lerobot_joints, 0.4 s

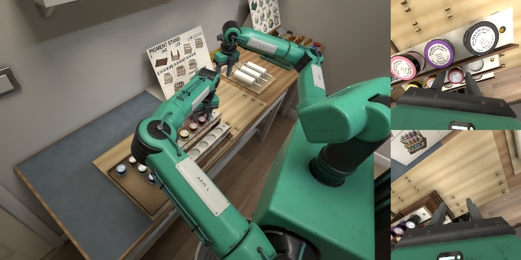R joints 108 77 -91 106 -82 105 -119, 497 -480 220, -1 0 -100, -52 -86 0, 52. L joints 104 -14 -97 76 106 -83 47, 475 -239 139, 0 0 -100, -66 -75 0, 48. Torso joints 543. Camera 217 407 832, 27 -62 -74, -87 -48 8
{"right_j1.pos": 108.1, "right_j2.pos": 77.2, "right_j3.pos": -91.4, "right_j4.pos": 105.6, "right_j5.pos": -81.5, "right_j6.pos": 104.6, "right_j7.pos": -119.4, "right_grip.pos": 47, "left_j1.pos": 103.6, "left_j2.pos": -14.4, "left_j3.pos": -97.5, "left_j4.pos": 75.8, "left_j5.pos": 105.6, "left_j6.pos": -82.9, "left_j7.pos": 47.1, "left_grip.pos": 44, "t1.pos": 542.7}

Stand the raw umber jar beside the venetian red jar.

{"right_j1.pos": 108.5, "right_j2.pos": 76.0, "right_j3.pos": -90.8, "right_j4.pos": 105.4, "right_j5.pos": -80.8, "right_j6.pos": 105.4, "right_j7.pos": -117.9, "right_grip.pos": 51, "left_j1.pos": 104.5, "left_j2.pos": -14.1, "left_j3.pos": -96.5, "left_j4.pos": 75.7, "left_j5.pos": 106.2, "left_j6.pos": -84.0, "left_j7.pos": 46.9, "left_grip.pos": 44, "t1.pos": 542.8}
